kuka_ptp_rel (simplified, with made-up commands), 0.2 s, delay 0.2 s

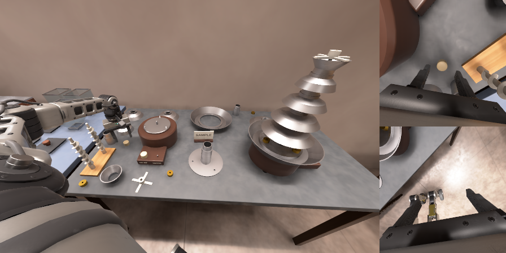R joints 128 66 -111 109 -71 98 -138, 388 -309 307, 0 0 -100, 0 -100 0, 110. L joints 37 81 -52 67 -91 74 -132, 357 613 56, 0 0 -100, -90 43 0, 60. Torso joints 353. Base. Head 31 38. Camera 114 45 519, 67 41 -61, 52 -85 0

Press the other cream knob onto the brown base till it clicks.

L: PTP_REL {A1 -0.63, A2 -1.35, A3 -0.36, A4 -1.55, A5 -0.23, A6 -1.30, A7 -0.54}
